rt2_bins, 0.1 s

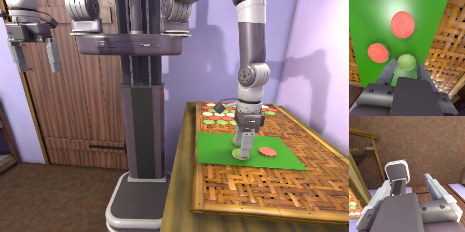R 347 -224 302, 0 0 -100, 0 -100 0, 94. L 411 404 74, 0 0 -100, 100 -7 0, 59. Base. Camera 924 198 377, -93 -1 -37, -2 100 1

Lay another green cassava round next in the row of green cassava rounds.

0 128 128 128 128 128 128 0 128 128 125 128 128 128 95 128 128 128
